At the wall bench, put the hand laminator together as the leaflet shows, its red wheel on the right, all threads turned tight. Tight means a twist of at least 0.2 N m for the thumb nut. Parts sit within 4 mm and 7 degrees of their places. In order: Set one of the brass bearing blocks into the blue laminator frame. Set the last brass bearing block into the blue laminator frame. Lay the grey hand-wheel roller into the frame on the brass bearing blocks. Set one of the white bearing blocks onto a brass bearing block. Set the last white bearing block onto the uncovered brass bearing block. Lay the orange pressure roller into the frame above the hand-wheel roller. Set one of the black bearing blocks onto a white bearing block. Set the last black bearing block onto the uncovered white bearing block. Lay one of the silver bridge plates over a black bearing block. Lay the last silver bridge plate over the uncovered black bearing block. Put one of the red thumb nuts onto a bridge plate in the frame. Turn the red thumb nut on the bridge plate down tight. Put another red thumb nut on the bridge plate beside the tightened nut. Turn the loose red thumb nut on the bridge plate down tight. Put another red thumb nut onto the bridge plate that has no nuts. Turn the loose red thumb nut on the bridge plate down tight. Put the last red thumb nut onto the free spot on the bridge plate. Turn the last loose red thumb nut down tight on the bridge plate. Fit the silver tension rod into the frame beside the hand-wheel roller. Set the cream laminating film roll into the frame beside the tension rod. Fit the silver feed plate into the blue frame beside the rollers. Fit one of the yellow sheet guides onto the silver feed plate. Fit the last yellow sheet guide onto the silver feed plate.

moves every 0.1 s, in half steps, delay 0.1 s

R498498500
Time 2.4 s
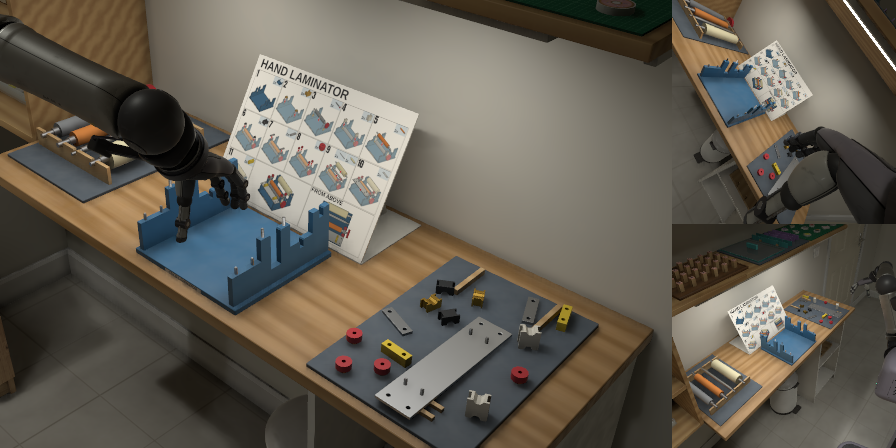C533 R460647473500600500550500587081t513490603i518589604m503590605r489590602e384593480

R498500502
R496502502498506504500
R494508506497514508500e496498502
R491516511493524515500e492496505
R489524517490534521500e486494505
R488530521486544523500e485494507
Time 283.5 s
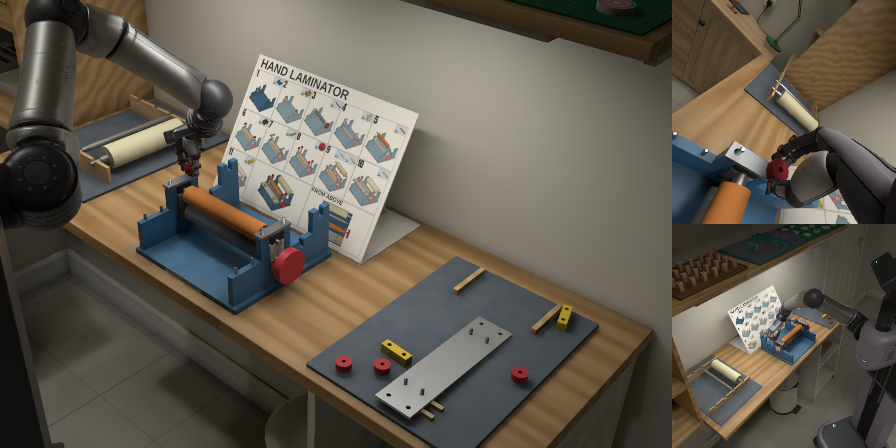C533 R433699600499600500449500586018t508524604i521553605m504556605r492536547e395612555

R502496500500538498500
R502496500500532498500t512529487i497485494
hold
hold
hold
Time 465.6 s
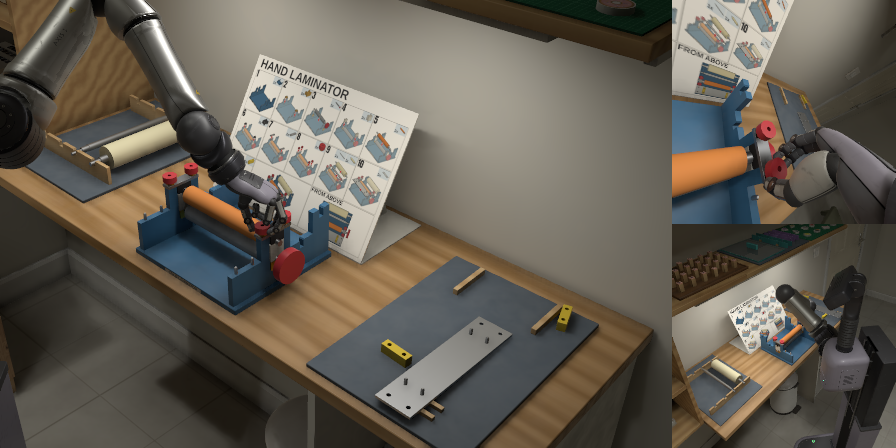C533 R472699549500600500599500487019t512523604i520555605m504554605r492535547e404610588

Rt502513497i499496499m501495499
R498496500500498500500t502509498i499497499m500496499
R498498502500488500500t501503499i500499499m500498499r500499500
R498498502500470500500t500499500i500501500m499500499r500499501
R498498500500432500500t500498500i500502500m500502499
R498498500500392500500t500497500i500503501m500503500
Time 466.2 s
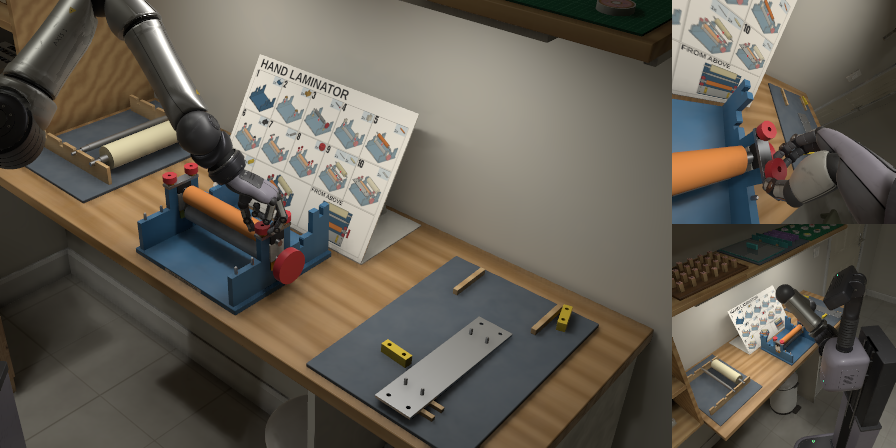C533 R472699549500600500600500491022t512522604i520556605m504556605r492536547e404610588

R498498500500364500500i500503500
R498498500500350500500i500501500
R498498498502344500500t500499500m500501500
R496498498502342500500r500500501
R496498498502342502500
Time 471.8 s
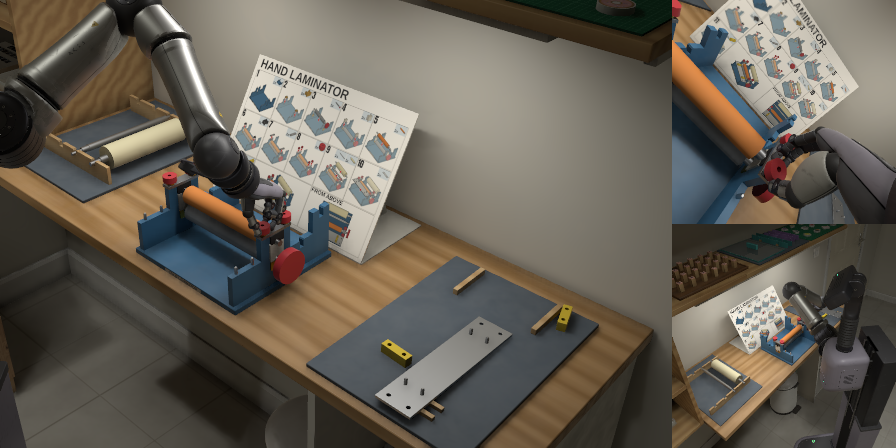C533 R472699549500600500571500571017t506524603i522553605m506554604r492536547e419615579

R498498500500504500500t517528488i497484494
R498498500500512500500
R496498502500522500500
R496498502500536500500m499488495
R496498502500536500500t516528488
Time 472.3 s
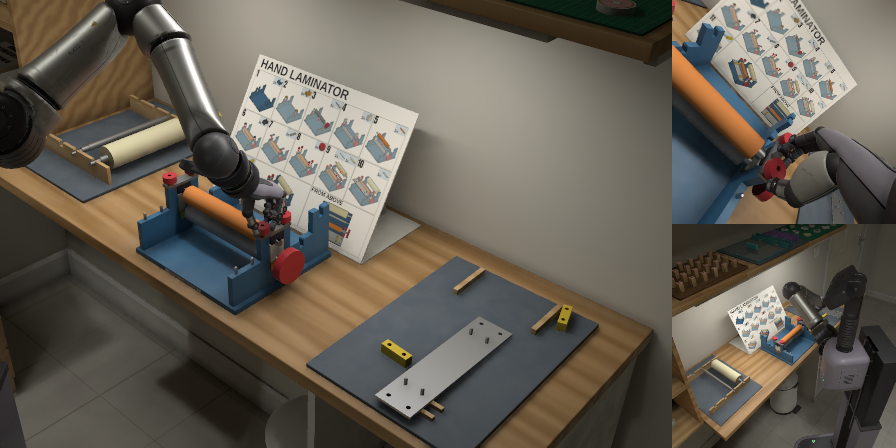C533 R472699549500600500574500568018t509524604i521553605m505554604r492536547e418615579

R496498502500528500500
hold
hold
hold
hold
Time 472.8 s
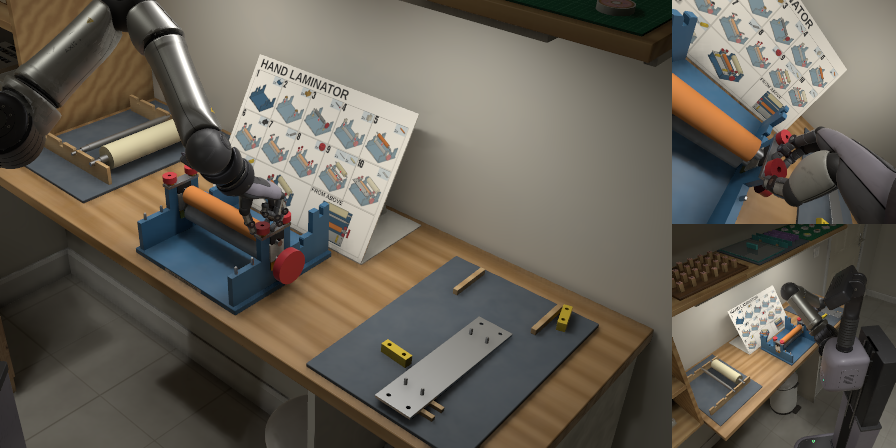C533 R471699549500600500583500555018t515523604i521553605m504554605r492536547e416614582

Rt505515495i497491497m500494497
Rt499500500i500499500m500499500
Rt500498500i500501500m500501500
Rt501498500i500503500m500502500
Rt502497500i500504500m500504500
Rt501495500i500507500m500507500r500499502
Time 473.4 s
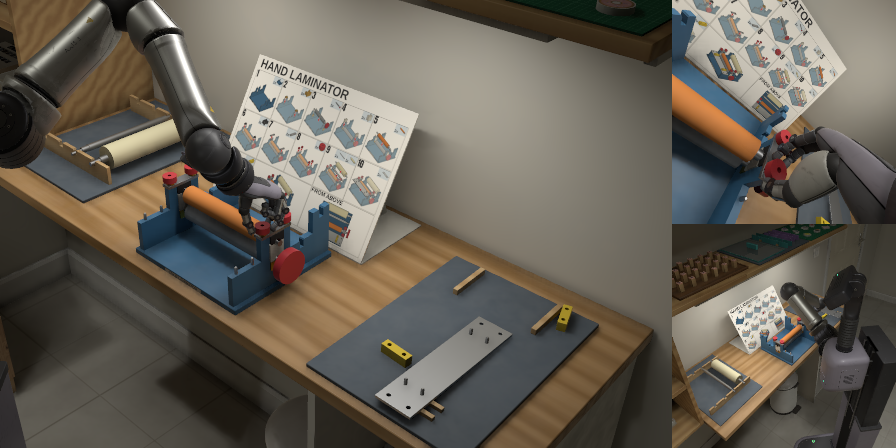C533 R471699549500600500584500555023t514520604i521556605m504556605r492536547e416614582

Rt499496500i499506500m501506500r500499504
Rt498498500i499504500m501502500r500499504
Rm501500500r500499505
Rr500499504
Rr500499504
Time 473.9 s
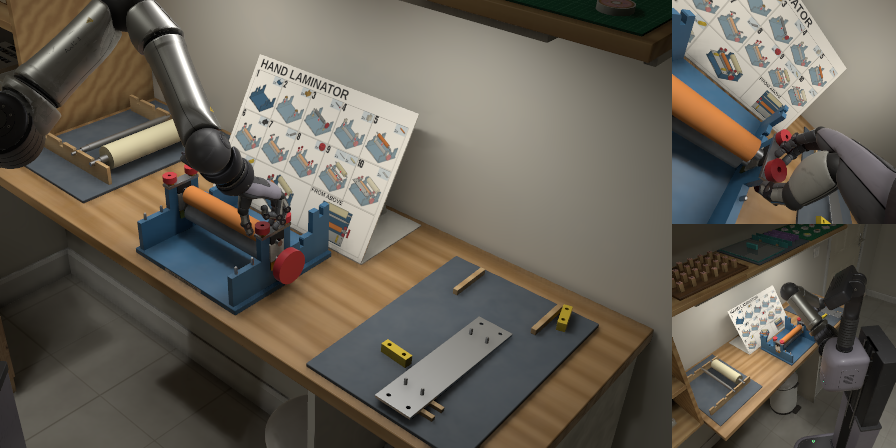C533 R471699549500600500584500555033t513516604i520562605m505562605r492534552e416614582

R498496500
hold
hold
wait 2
R498476500
R496454502500498500500
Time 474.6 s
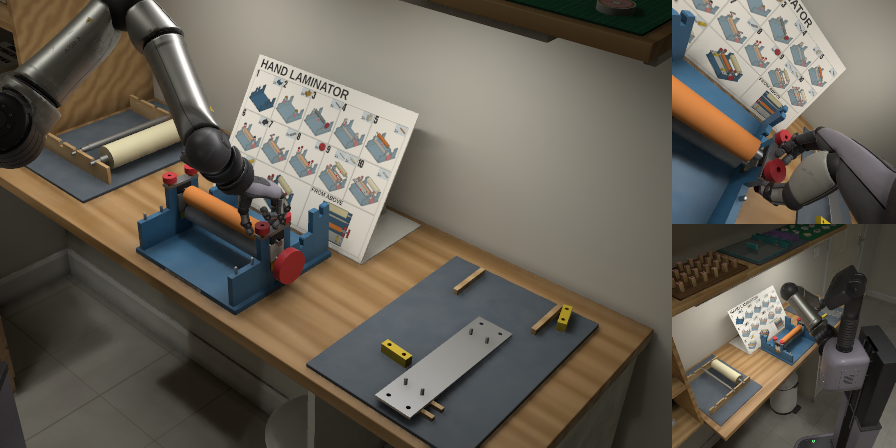C533 R471699549500600500584500555033t513517604i520562605m505562605r492533555e415614582

R487426517500494500500
R471416538500486500500e435464521
R449436570500472500500e420466528
R430468600500462500500e412474535
R417498619500454500500e411484537
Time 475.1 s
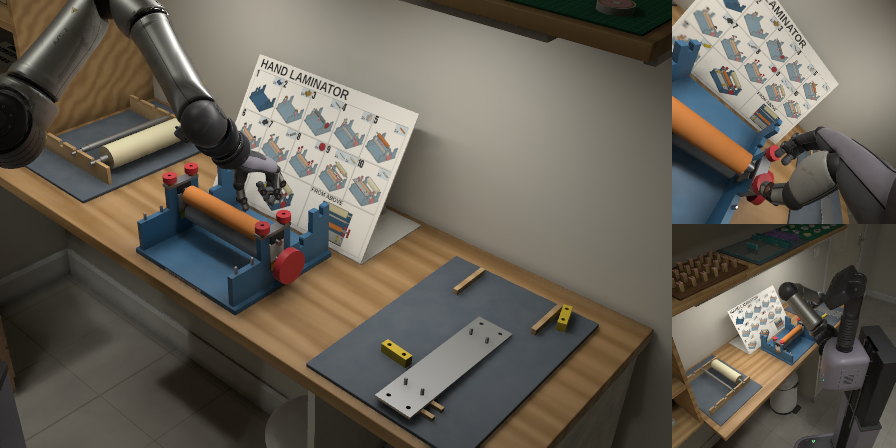C533 R469687554500600500580500560033t513517604i520562605m505562605r492533555e407609585

R410512629500450500500
R408516632500448500500
R406516632500448502500
R408516630500448502500
R408516630500448502500
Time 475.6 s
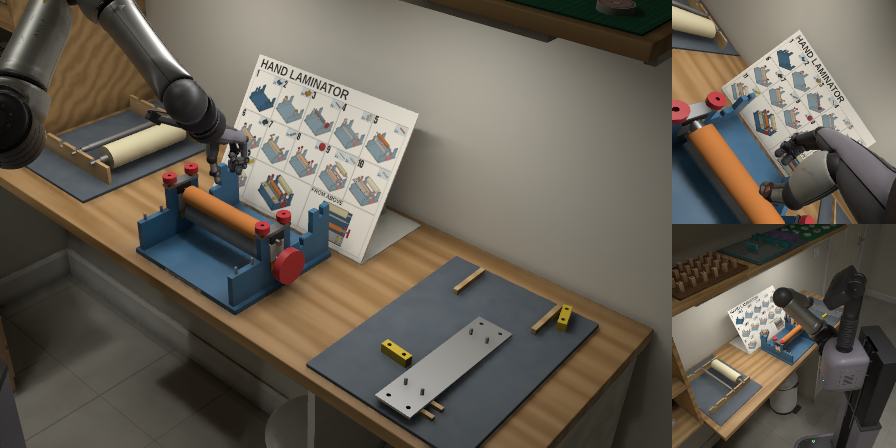C533 R452688578500600500557500582033t513517604i520562605m505562605r492533555e389607592

R408516630500448500500
R408516632500448500500
R406516632500448500500
R406516632500448500500
R408518630502448500500
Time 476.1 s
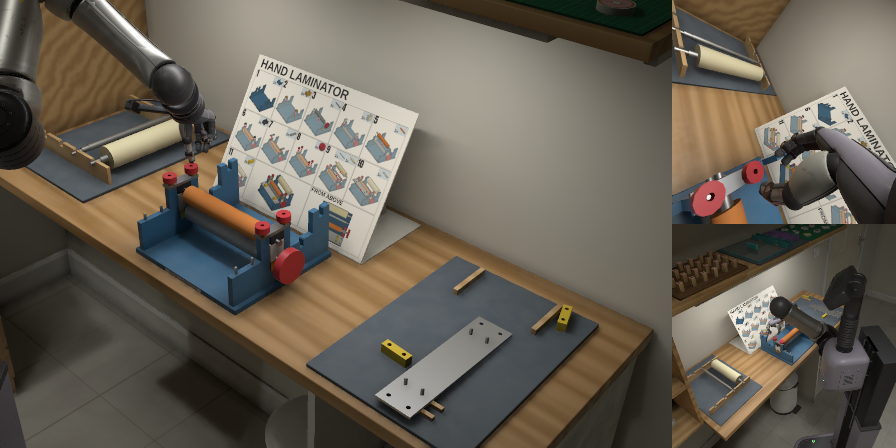C533 R435692604500600499525500597033t513517604i520562605m505562605r492533555e372608596

R408518630502448502500e445528512
R408518630502448502500
R408516632500448502500e467520509
R406516632500448500500e482512505
R406516632502448500500
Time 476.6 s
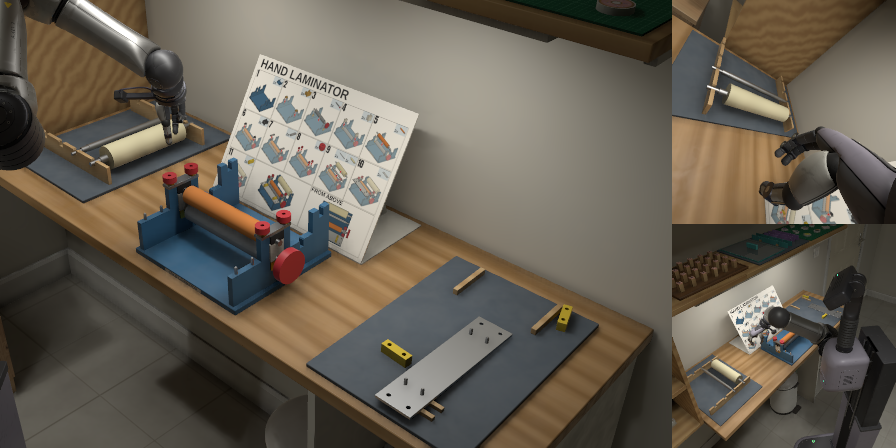C533 R420695627500600500494500600033t513517604i520562605m505562605r492533555e361613598

R408516630502448500500
R408516630502448500500
R408516630500450500500
R406516630500450502500
R408514630502450502500
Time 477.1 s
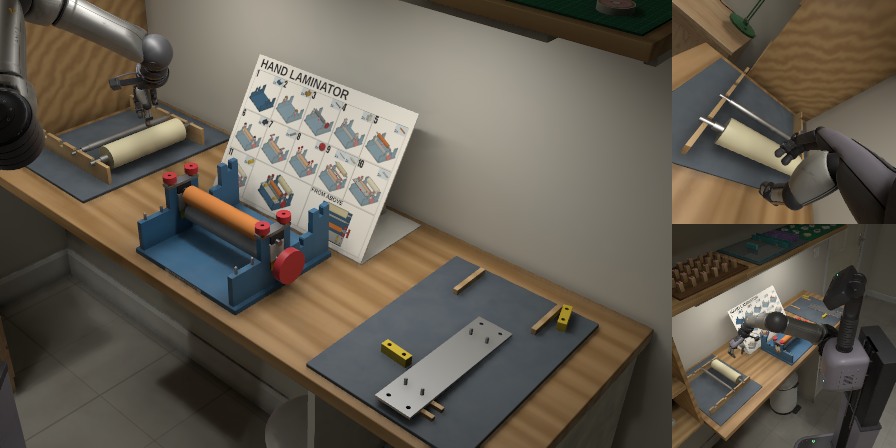C533 R401699655500600499457501590033t513517604i520562605m505562605r492533555e359618601

R410516627502450502500
R419524617502454500500
R429534598502460500500
R451544566502474500500
R473548534
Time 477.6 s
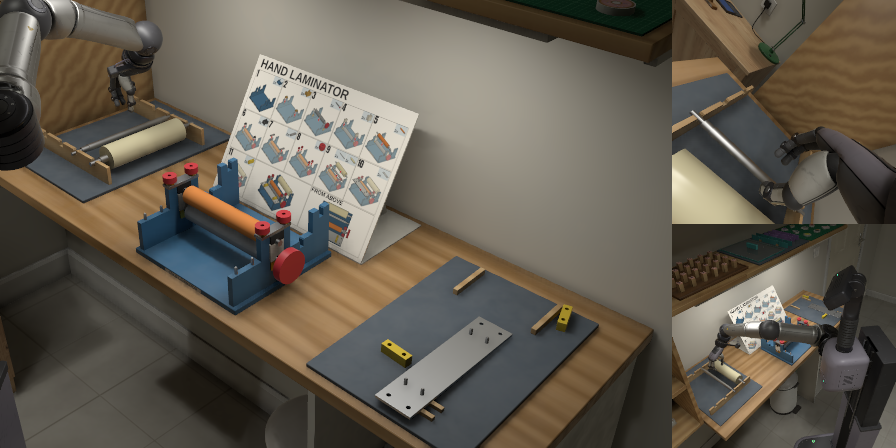C533 R384703680500600499430501572033t513517604i520562605m505562605r492533555e364632608

R489538513502494500500
hold
hold
hold
hold
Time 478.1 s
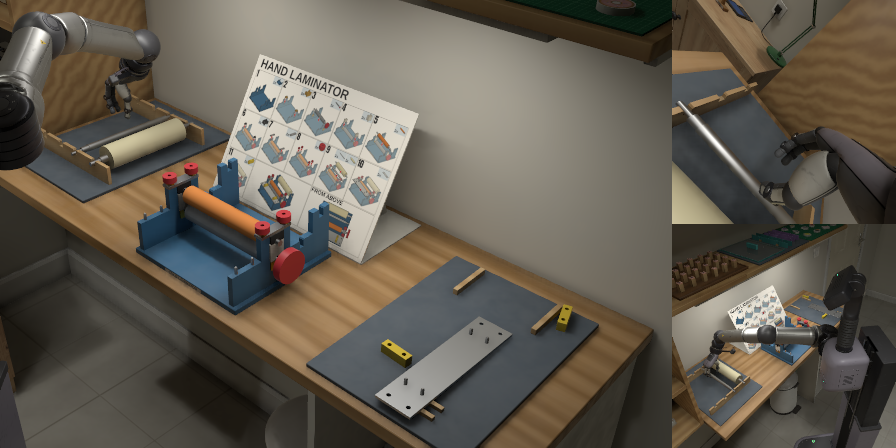C533 R381710684500600500426500567033t513517604i520562605m505562605r492533555e368640610

hold
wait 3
R498496494
hold
hold
hold
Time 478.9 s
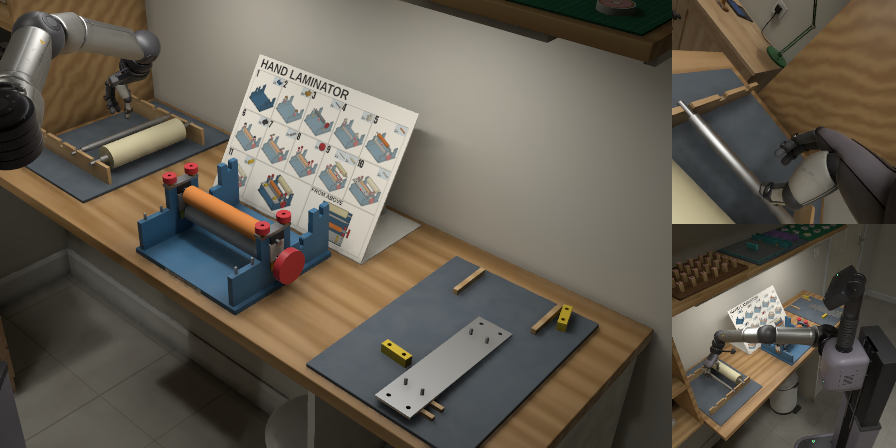C533 R381710684500600500426500567033t513517604i520562605m505562605r492533555e367640610

hold
R500516496i500499500
R502532494t500507499i499496499m500497499r500500499
R503550492t499502500i500498500m500498500r500501500
R504556494t500510498i499495499m500496499r500501499
R502556494t500499501i500500501m500500501r500500501
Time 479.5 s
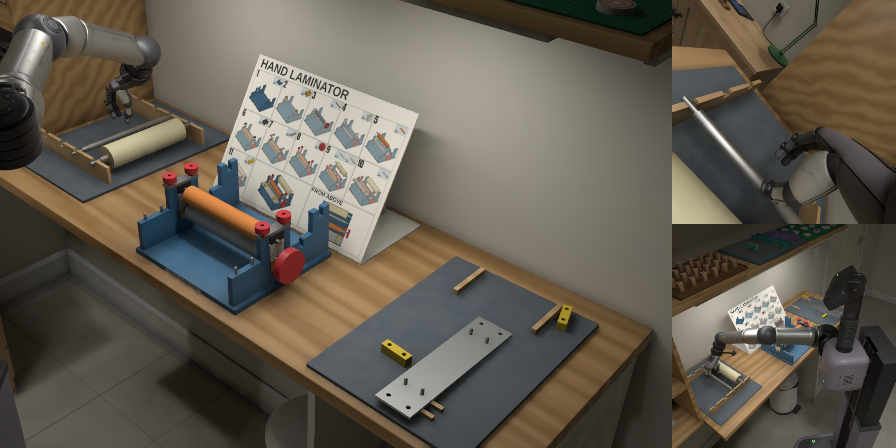C533 R381714683500600500426500567027t513520604i520559605m505560604r492534555e368641610

R502548496i500501500
R500532496
Rt500498500
hold
hold
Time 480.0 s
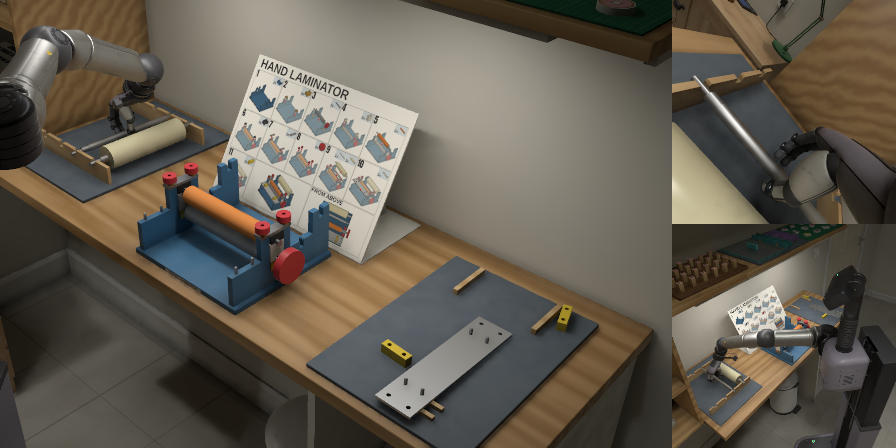C533 R382722683500600500426500567028t513519605i520560605m505560605r492534556e369647611

hold
Rt500504500i500497500m500495500
R498498498t500505500i500496500
Rt500505500i500496500m500495500
Rt500504500i500496500m500494500
Rt500504500i500496500m500495500
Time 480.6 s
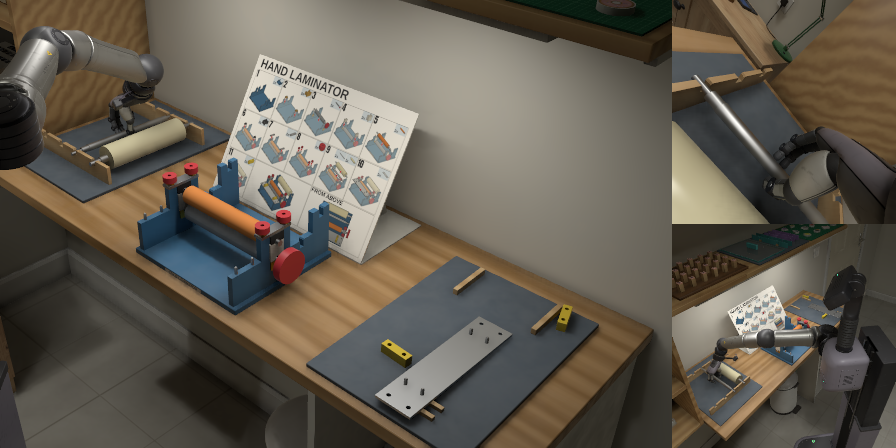C533 R382723683500600500426500567020t513523604i520556605m505555605r492534556e369647611

Rt500504500i500496500m500494500
Rt500499500i500496500m500494500
Ri500495500m500499499
Ri500495500
Ri500495500
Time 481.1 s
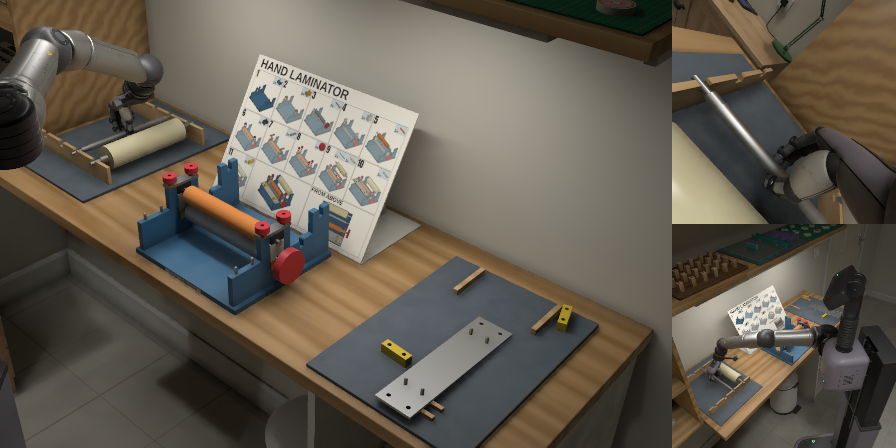C533 R382723683500600500426500567014t513524605i520551605m505550606r492534556e369647611

Rt500505499i500499499m500497499
Rt500510498i499498499m500495499r500500498
Rt501514496i499496498m500493498
Ri499495498r500500497
Ri499494498m499493497
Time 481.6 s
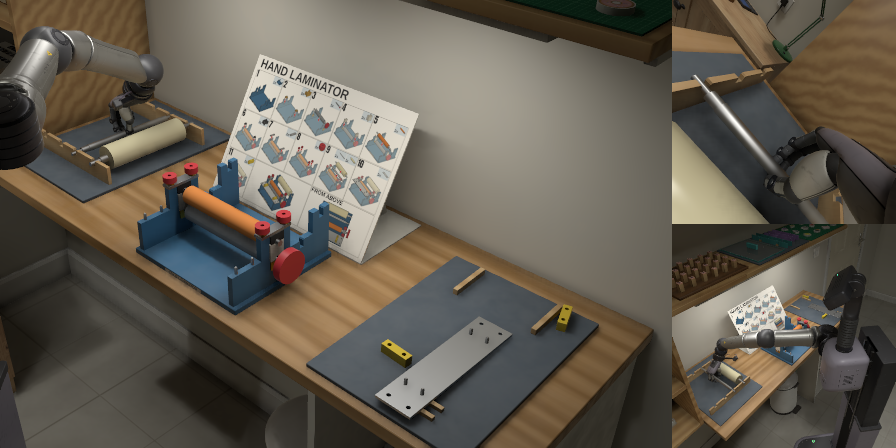C533 R382723683500600500426500567012t513525604i520549605m505549605r492534554e369647611

Rr500500498
Rr500500498
Rr500500498
hold
Ri499494498r500500498
hold
Rr500498499
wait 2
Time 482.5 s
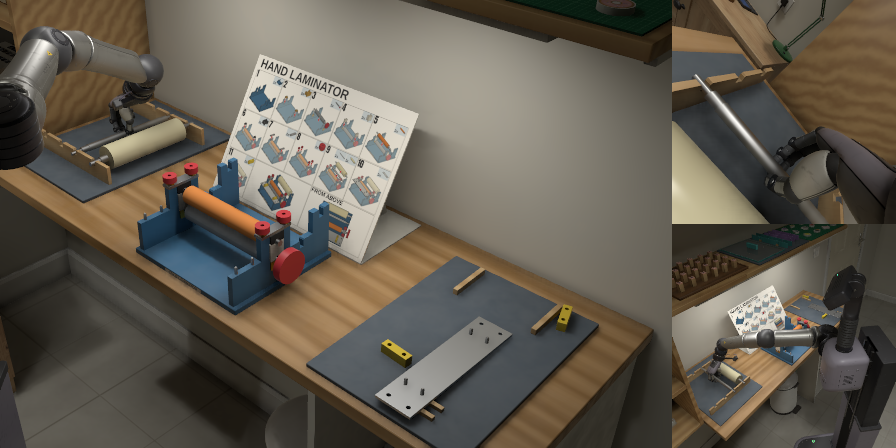C533 R382723683500600500426500567011t513526604i520549605m505549605r492533550e369647611

Rr500499501
Rr500499501
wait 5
R500492498
R500484498
R500472498
R498460498
R496456496
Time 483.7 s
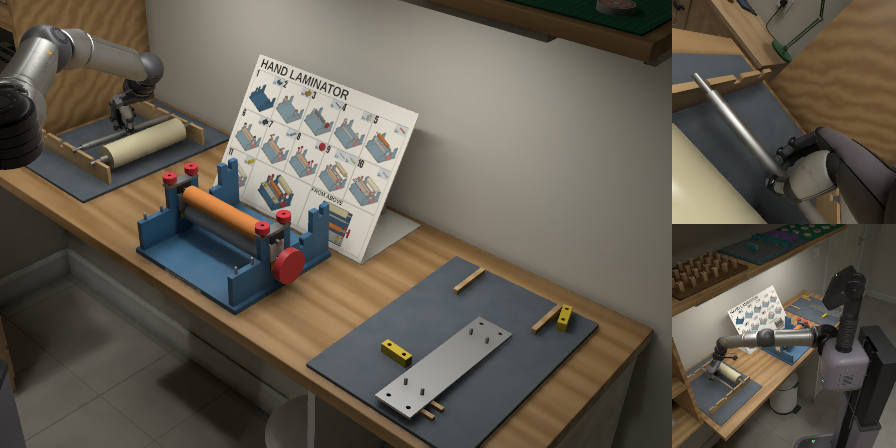C533 R382721683500600500426500567011t513526604i520549605m505549605r492531550e369646611

R498454496
R498464496
hold
hold
hold
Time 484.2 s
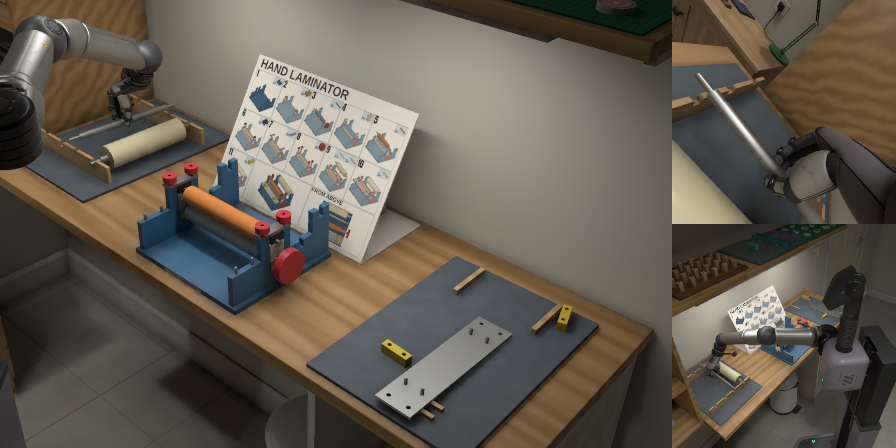C533 R382715683500600500426500567011t513526604i520549605m505549605r492531550e368642610

hold
R498474498
R501454492500502500500
R517444463500514500500
R536450427498528498500
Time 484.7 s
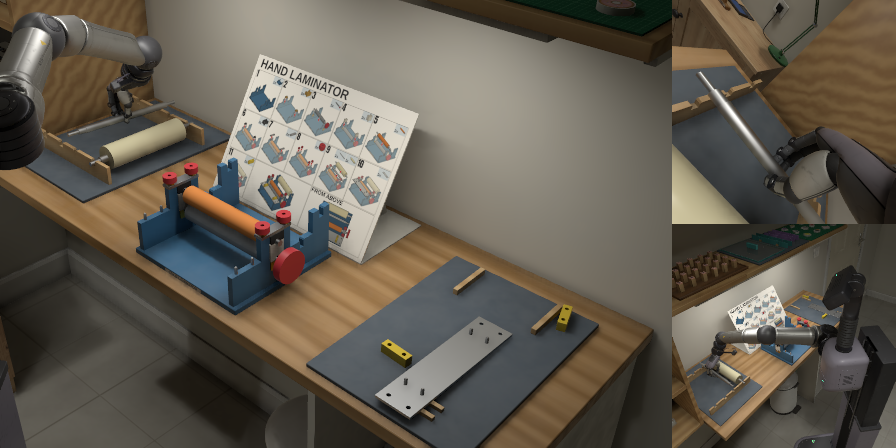C533 R382711683500600500426500567011t513526604i520549605m505549605r492531550e367640610

R552460394496540496500
R561466377496546494500
R564470371494548494500e473414458
R568472370494550496500e494410454
R566474368492550497500e510410453
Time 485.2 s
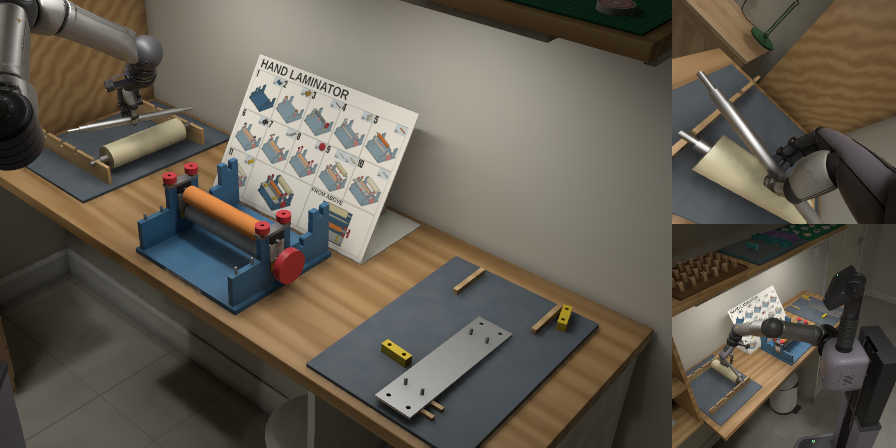C533 R393705663502600498447503585011t513526604i520549605m505549605r492531550e359625604

R566474368492550497500
R566474370492550497500
R570472372492550497500
R575472378492550499500
R581472383492550499500
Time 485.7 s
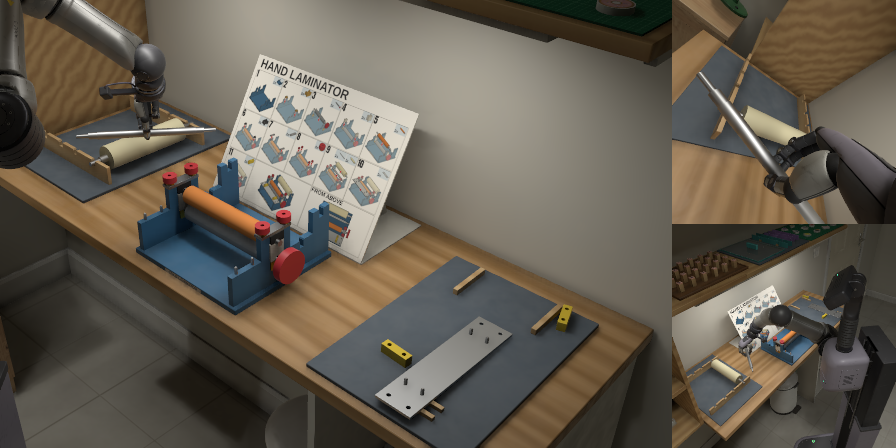C533 R406700638502600492478508597011t513526604i520549605m505549605r492531550e360610596

R588472389492550501500
R592472395492550501500
R599472402492550501500
R605472406492550501500
R611472411492550501500
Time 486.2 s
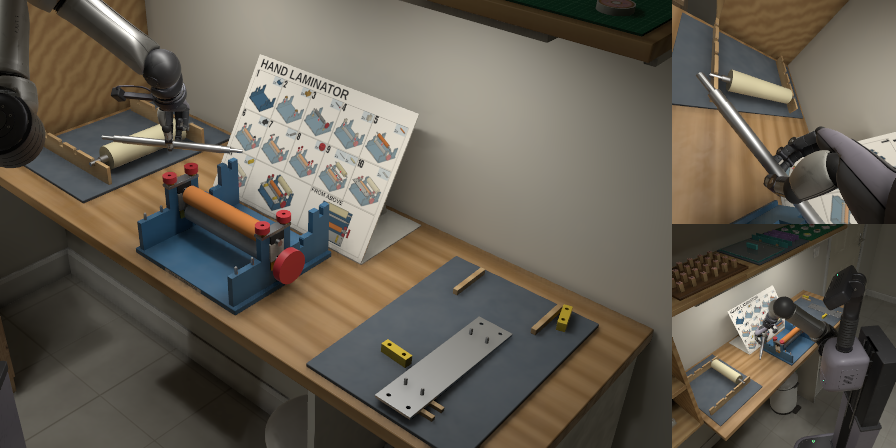C533 R424696617497599487511513599011t513526604i520549605m505549605r492531550e366604592

R614472413494550500500
R616472415494550500500
R616472415494550500500
R616474415492550501500
R614480417492548503500
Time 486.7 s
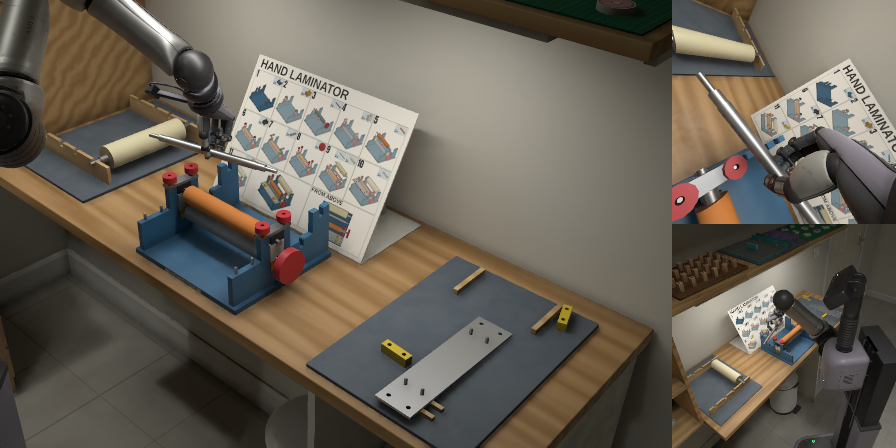C533 R446691601491599485543517589011t513526604i520549605m505549605r492531550e379604591

R601502428494542502500
R580528440496534502500
R551556460498522500500
R528574478
R509584489
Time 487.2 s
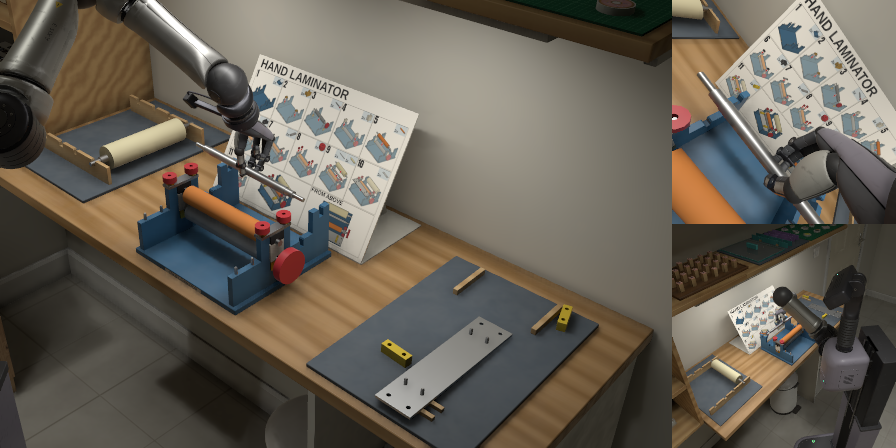C533 R463695588486598485563521575011t513526604i520549605m505549605r492531550e394608591

R502586496
R498582498
R498570498
R498546498
hold
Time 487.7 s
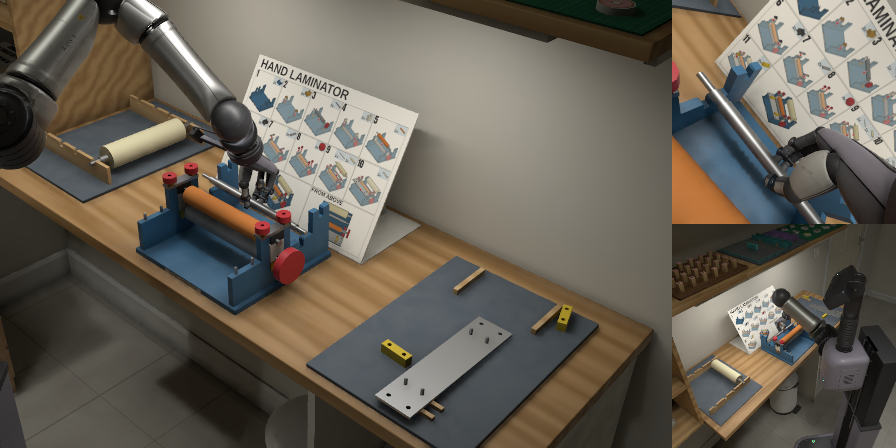C533 R464711588486598485563521575011t513526604i520549605m505549605r492531550e403615592

hold
R496498500500502500500
hold
hold
hold
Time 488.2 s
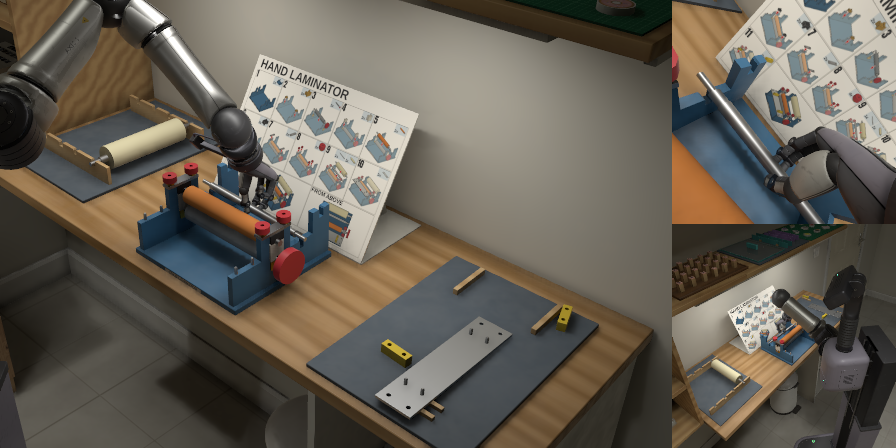C533 R464713588486598485564521574011t513526604i520549605m505549605r492531550e405616592

hold
R498496500498498496500
R498496500496496494500
hold
hold
hold
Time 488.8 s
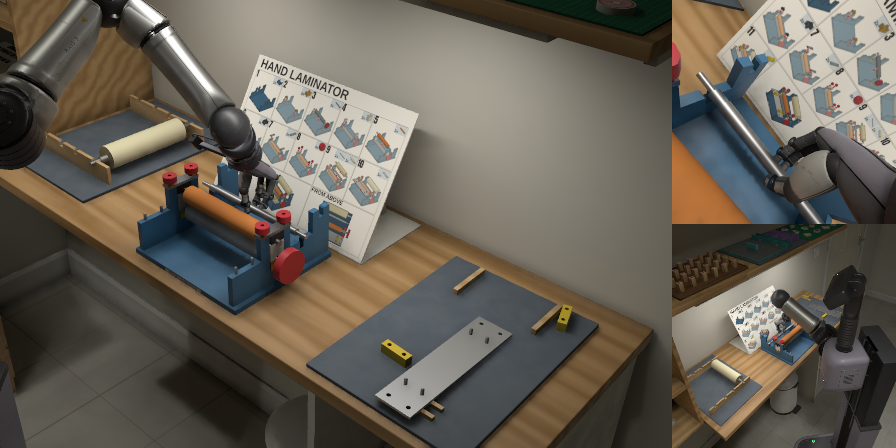C533 R464713588488598483563521575011t513526604i520549605m505549605r492531550e404616593

hold
hold
hold
hold
R496502500
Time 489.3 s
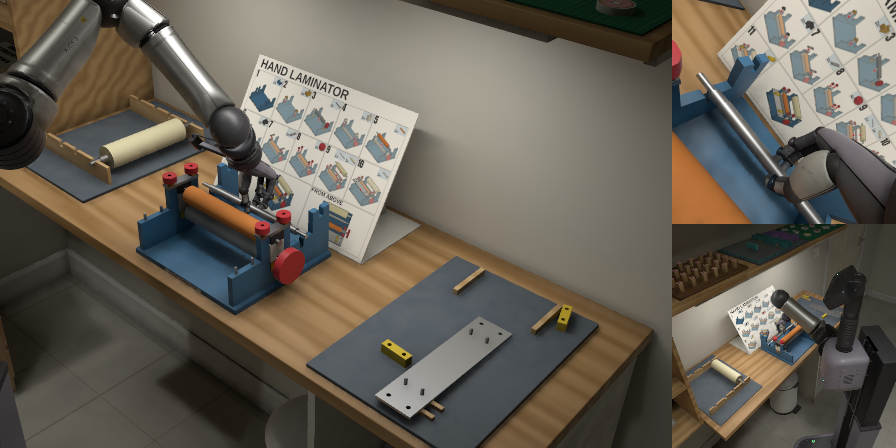C533 R464713588488598483563521575011t513526604i520549605m505549605r492531550e404617593

R496506500
R496514500
R498518498
R498522498502500500500
R498520498
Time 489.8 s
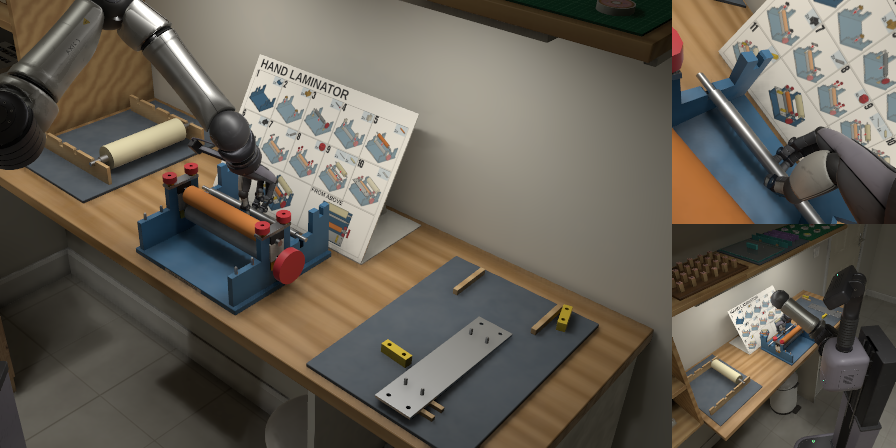C533 R464716588488598483563521575011t513526604i520549605m505549605r492531550e405618593

R498514500
hold
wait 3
R498496498
R498498498t501509498i499495499m500495498
Rt500503499i500498499m500498499
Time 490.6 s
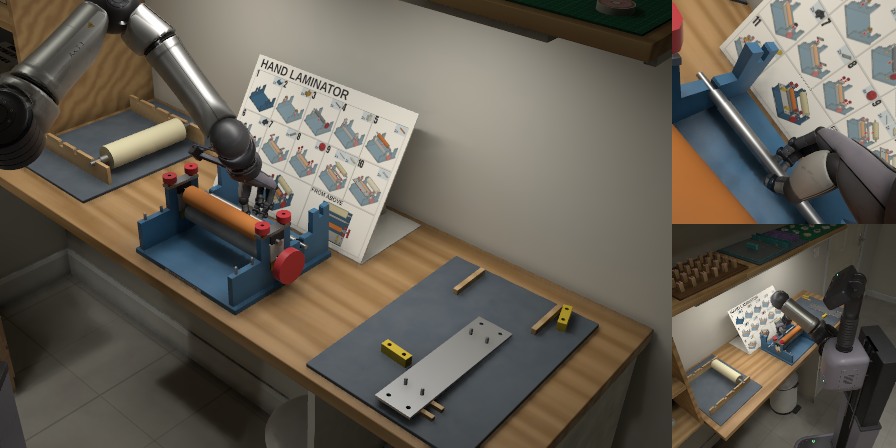C533 R464719588488598483563520575011t513526604i520549605m505549605r492531550e406619593

Rt500499500i500501500m500501500
Rt500498500i500502500m500502500
Rt500497500i500503500m500503500
Rt500496500i500504500m500504500
Rt500495500i500507500m500508500r500501502
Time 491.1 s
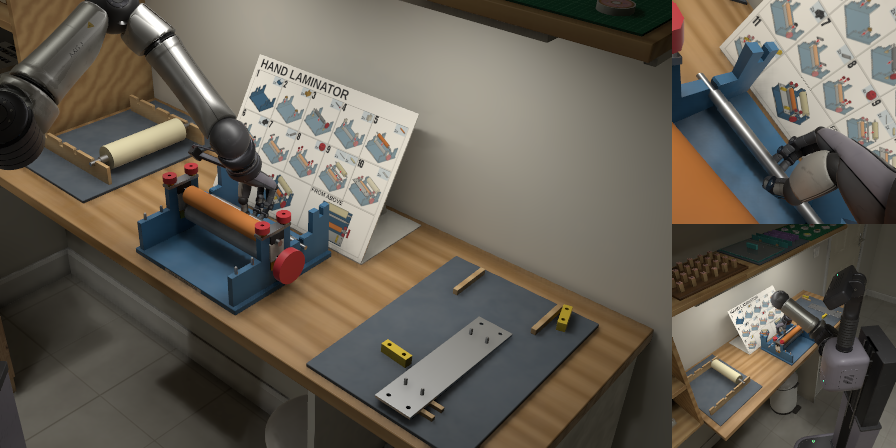C533 R464719588488598483563520575017t513523604i520552606m505552606r492531550e407619593

Rt500498500r500502503
Rr500502503
Rr500502503
hold
hold
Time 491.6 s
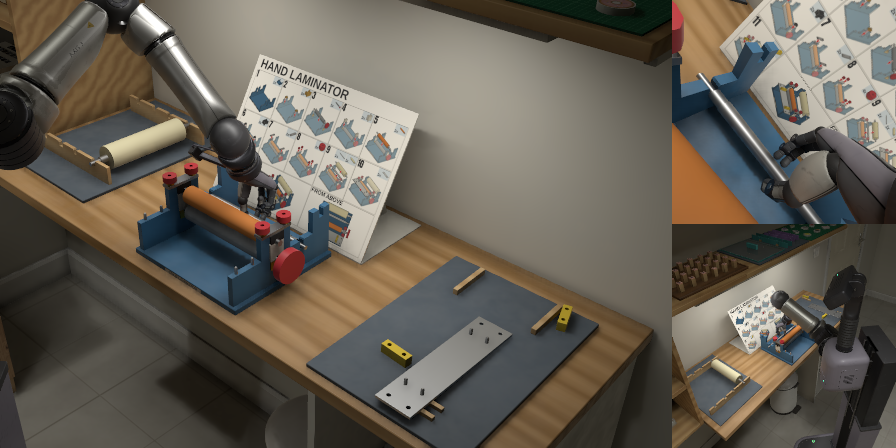C533 R464719588488598483563520575027t513520604i520558606m505559606r492533554e407619593

hold
hold
R498500500
hold
hold
R498498500
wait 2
R498480500
R498458500
R498426500
R496404500
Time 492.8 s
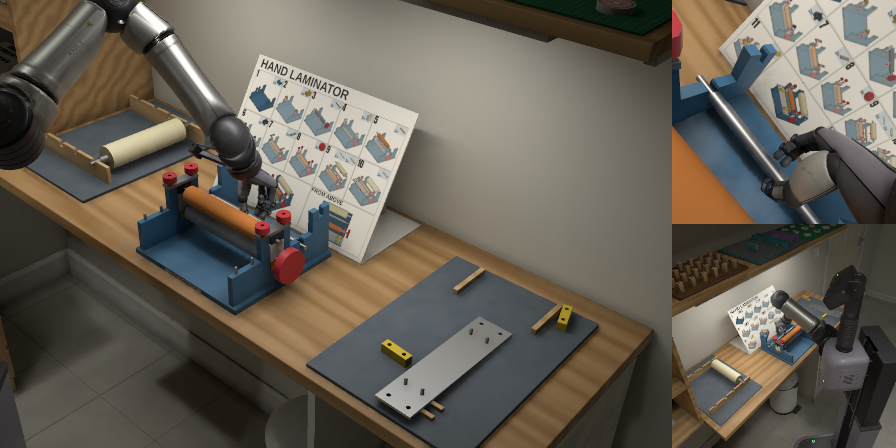C533 R464717588488598483563520575027t513520604i520558606m505559606r492534555e406618593

R496404498
R496420498
R498450498
R500474500
hold
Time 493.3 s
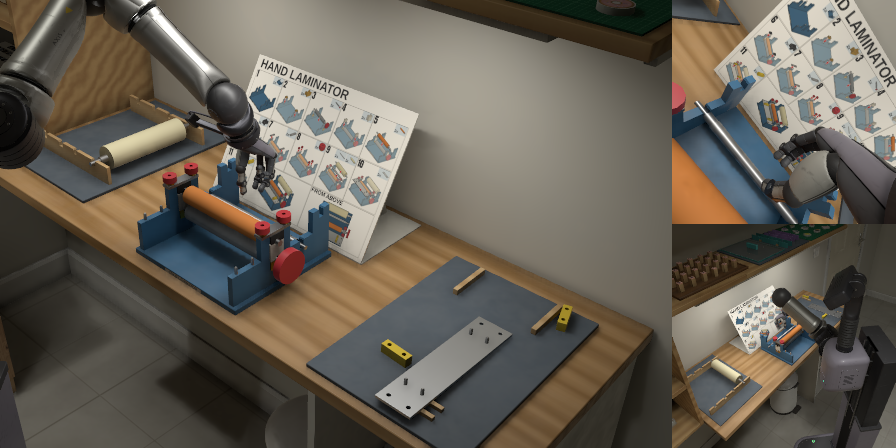C533 R464701588488598483563520575027t513520604i520558606m505559606r492534555e398611592

hold
hold
hold
Rt500497501i500505501m500501500r500500501
Rt499488502i499515502m500509501r499498511
Rt500478500i498523500m500520501r498509533
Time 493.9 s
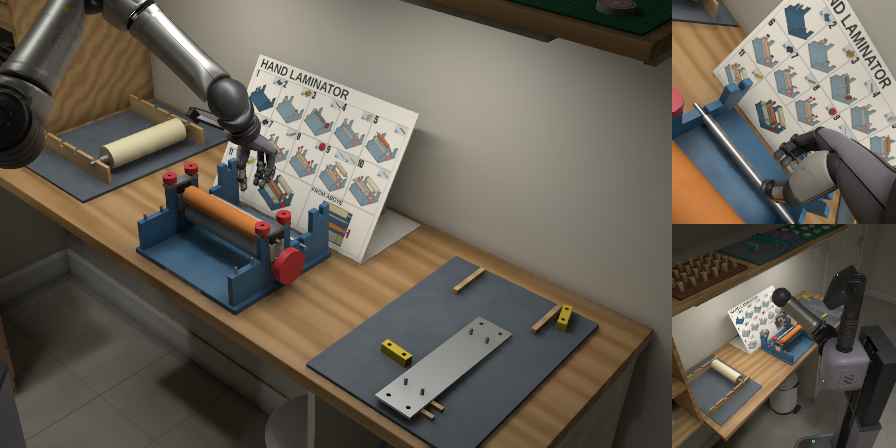C533 R464700588488598483563520575030t513518605i520561606m505560606r492534556e397611592

Rt500474498i498522498m499525500r497539546
Rt500480497i498517497m499522499r498554535
Rm499513498r499548515
Rr501522501
Rr500510498
